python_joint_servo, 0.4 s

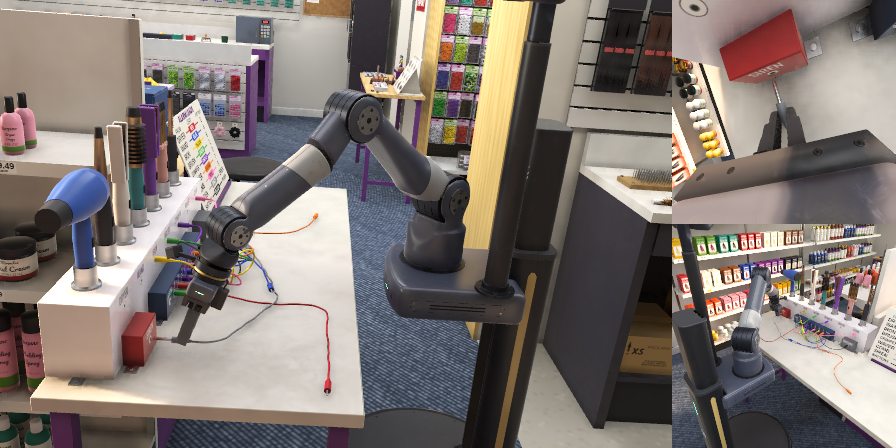R joints -38 60 60 -5 38 44, 589 406 42, 34 20 -92, 1 -98 -21, 11. Torso joints 523. Base. Camera 350 1421 661, -3 -94 -35, -100 0 7
arm.servo_j([-0.672, 1.041, 1.039, -0.086, 0.659, 0.759])
arm.gripper.move(0.011)
torso.move(0.523)
base.move(0.000, 0.000, 0.000)

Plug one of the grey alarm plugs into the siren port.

arm.servo_j([-0.651, 1.076, 0.967, -0.069, 0.694, 0.726])
arm.gripper.move(0.000)
